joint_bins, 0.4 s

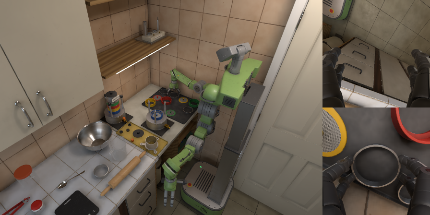R joints 11 32 35 32 138 123 92, 635 -301 26, -1 0 -100, 82 57 0, 80, tips 19 -49 147, 18 47 147, -18 48 147, -18 -49 147. L joints 91 -6 72 51 109 160 -44, 78 637 100, 0 0 -100, -45 89 0, 126, tips 18 74 147, 18 -74 147, -18 -74 147, -18 74 147. Torso joints 751. Base. Camera -210 1144 1221, 44 -64 -63, -82 -57 0

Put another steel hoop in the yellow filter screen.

128 62 199 153 97 177 84 132 127 117 131 128 144 134 128 144 134 128 113 134 128 128 128 128 128 128 128 255 128 128 128 128 128 128 128 128 128 128 128 128 128 128 128 128
